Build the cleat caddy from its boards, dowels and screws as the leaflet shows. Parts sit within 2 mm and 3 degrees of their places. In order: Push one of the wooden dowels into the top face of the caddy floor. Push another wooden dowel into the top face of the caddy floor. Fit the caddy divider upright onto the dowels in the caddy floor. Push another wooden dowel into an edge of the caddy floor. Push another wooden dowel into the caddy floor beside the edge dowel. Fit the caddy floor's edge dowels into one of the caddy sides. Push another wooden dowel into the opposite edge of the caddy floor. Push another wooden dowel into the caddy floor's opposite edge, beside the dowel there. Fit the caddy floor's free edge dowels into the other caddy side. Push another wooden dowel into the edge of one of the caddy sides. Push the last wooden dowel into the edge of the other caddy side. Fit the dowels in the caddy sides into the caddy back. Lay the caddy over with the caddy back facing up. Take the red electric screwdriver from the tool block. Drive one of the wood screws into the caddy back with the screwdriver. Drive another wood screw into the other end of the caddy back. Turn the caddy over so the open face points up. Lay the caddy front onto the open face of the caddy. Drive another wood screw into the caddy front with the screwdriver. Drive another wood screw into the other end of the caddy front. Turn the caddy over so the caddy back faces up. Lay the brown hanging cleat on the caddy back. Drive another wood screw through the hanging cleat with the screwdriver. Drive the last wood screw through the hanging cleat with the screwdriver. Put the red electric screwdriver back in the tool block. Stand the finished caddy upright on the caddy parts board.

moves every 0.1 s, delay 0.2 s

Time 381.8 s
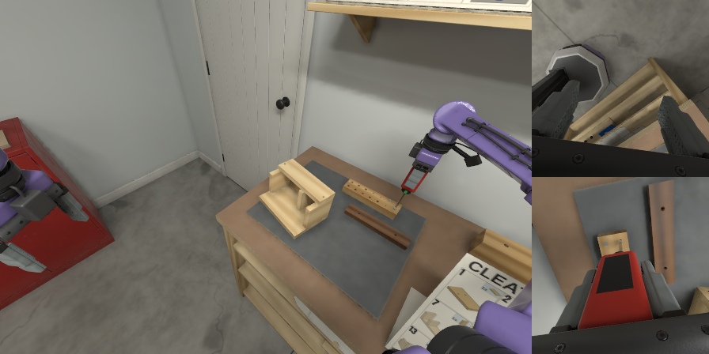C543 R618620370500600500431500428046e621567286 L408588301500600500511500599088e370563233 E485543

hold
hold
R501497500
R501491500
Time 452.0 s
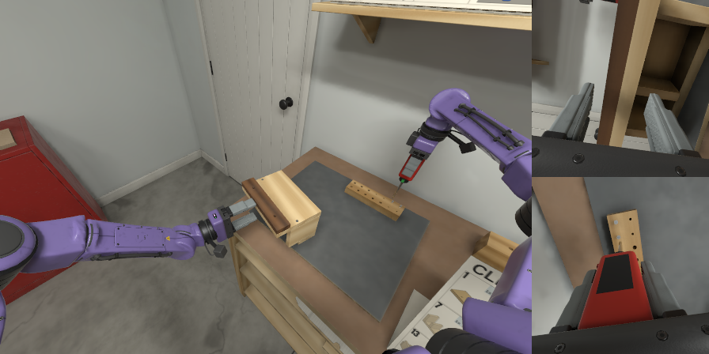C543 R619616380499600500429499430046e613564296 L492629351586500550500600500058e407566283 E485543

R499498499 L521499512e513507507
L531499517
L533499519
L534499519
L532499519
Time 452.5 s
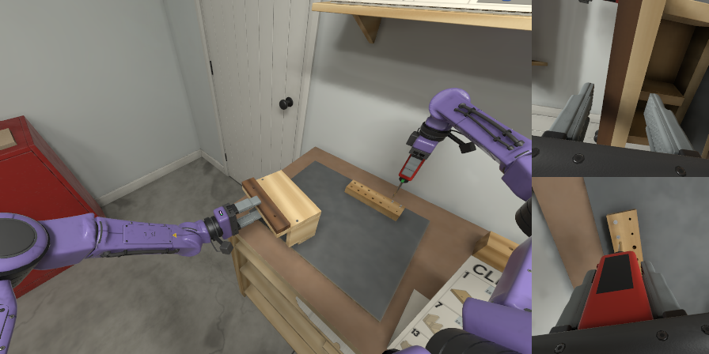C543 R619616379499600500429499430046e613564296 L499629355587500550500600500058e413569285 E485543

L526500514
L518499510
hold
L504499502
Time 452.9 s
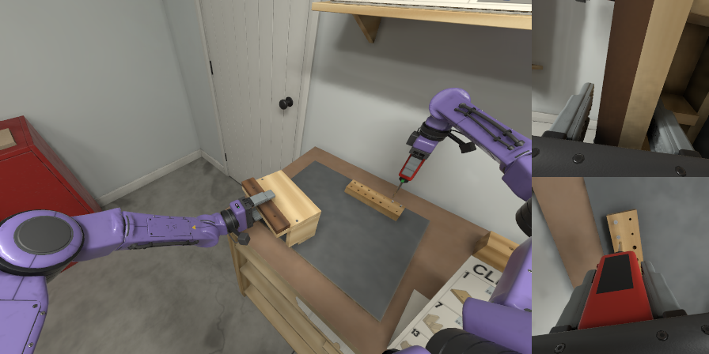C543 R619616379499600500429499430046e613564296 L509629361587500550500600500058e420571288 E485543

hold
hold
hold
L499500500500500500460
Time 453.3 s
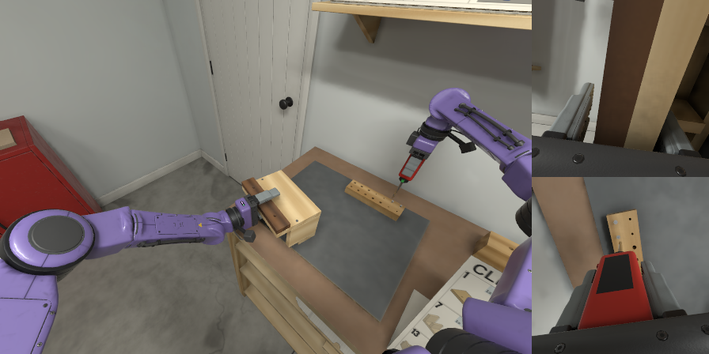C543 R619616379499600500429499430046e613564296 L510629362586500550500600500058e422571289 E485543

L499500500500500500460
L499500499500500500460
L499500499500500500460
hold
hold
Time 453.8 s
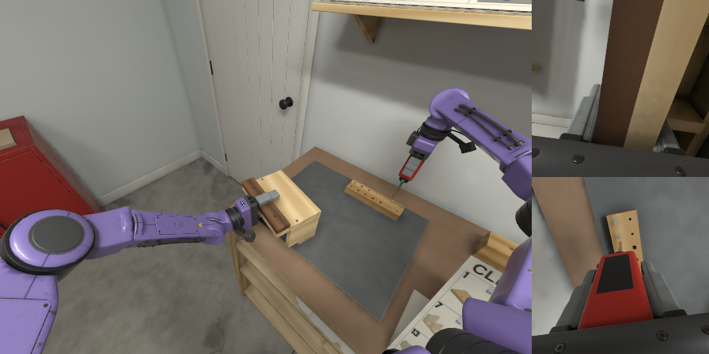C543 R619616379499600500429499430046e613564296 L510629362586500550500600500040e421571289 E485543

hold
hold
hold
hold
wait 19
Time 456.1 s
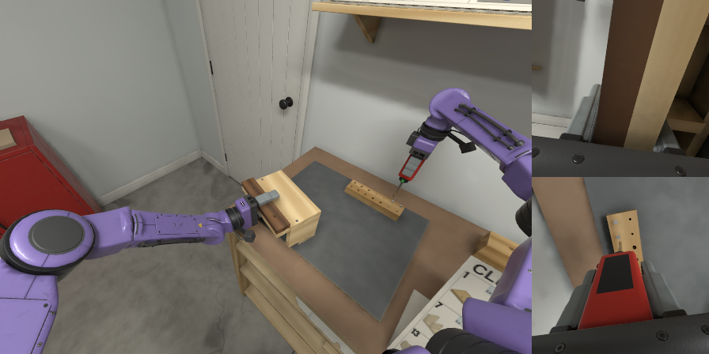C543 R619616379499600500429499430046e613564296 L510629362586500550500600500040e421571289 E485543

hold
hold
hold
hold
hold
hold
hold
L500500500
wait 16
R503501498
R505503497
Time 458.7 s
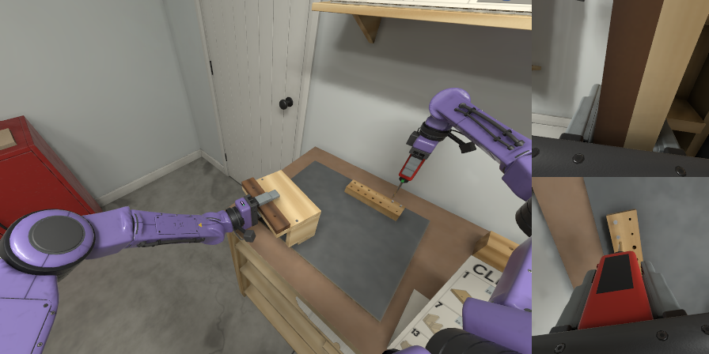C543 R619616380499600500429499430046e613564296 L510629362586500550500600500040e422571289 E485543

R506506497
R503507498500499500500
R501507499
R500507499
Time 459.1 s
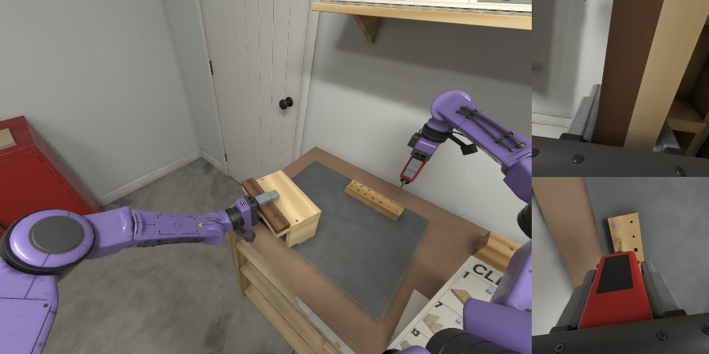C543 R620617379499600500429499430046e614565295 L510629362586500550500600500040e421571289 E485543

R500506499
R500505499
R500504499
hold
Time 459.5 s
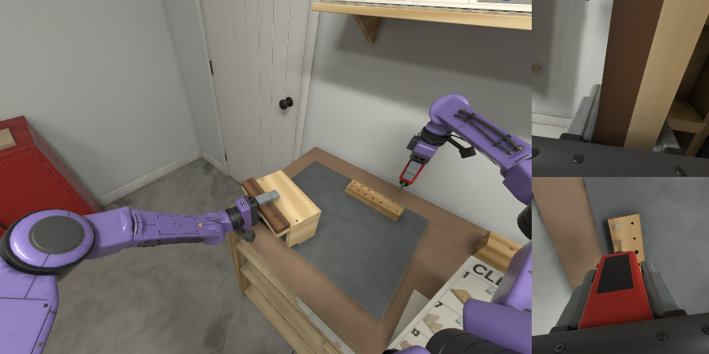C543 R620619379500600500429500429046e614565295 L510629362586500550500600500040e422572289 E485543

hold
hold
R500496500
R500490500
